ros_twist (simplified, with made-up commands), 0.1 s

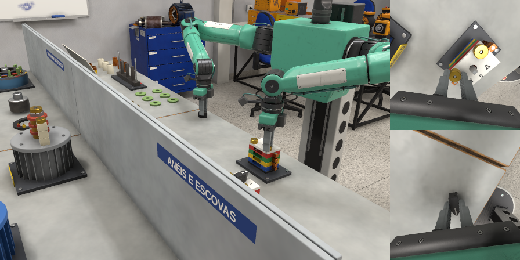R 382 -335 28, 0 0 -100, -93 -36 0, 17. L 574 173 107, 1 0 -100, -93 -38 -1, 22. Base. Camera 1447 793 622, -61 -68 -40, -74 67 1

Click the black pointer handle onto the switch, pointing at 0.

right_twist: {linear: {x: 0.000, y: 0.000, z: 0.000}, angular: {x: 0.00, y: 0.00, z: 0.00}}
right_gripper: {position: 0.000}
left_twist: {linear: {x: -0.005, y: 0.001, z: -0.001}, angular: {x: -0.02, y: 0.02, z: -2.17}}
left_gripper: {position: 0.000}
cmd_vel: {linear: {x: 0.000, y: 0.000}, angular: {z: 0.00}}
